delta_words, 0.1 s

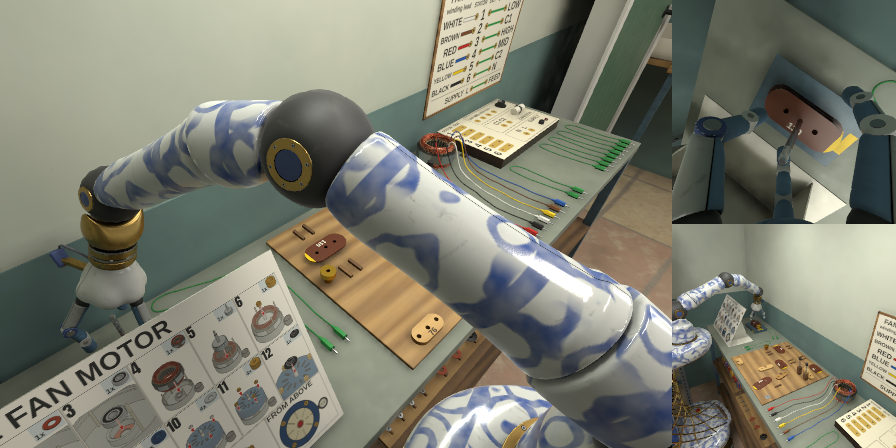R -351 530 339, -25 94 -24, 66 35 66, 84, tips 0 -30 146, 68 39 147, -36 20 147. Base. Camera 632, 0 65 76, 100 0 0

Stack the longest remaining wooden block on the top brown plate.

R right 5 up 48 away 4 tipaway 0 close 1t500500500i500500500m500500500 B500500500
